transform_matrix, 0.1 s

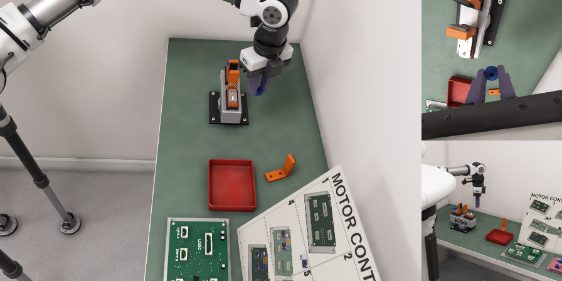R 835 97 153, -1 0 -100, 88 47 -1, 21. Base. Camera 682 -535 781, 5 60 -80, 100 0 6
matrix: -0.475 0.880 -0.011 0.835 0.880 0.475 -0.003 0.097 0.003 -0.011 -1.000 0.153; gripper: 0.021
base: 0.000 0.000 0.000

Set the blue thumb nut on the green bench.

matrix: -0.298 0.955 -0.001 0.839 0.955 0.298 0.005 0.065 0.005 0.001 -1.000 0.116; gripper: 0.011
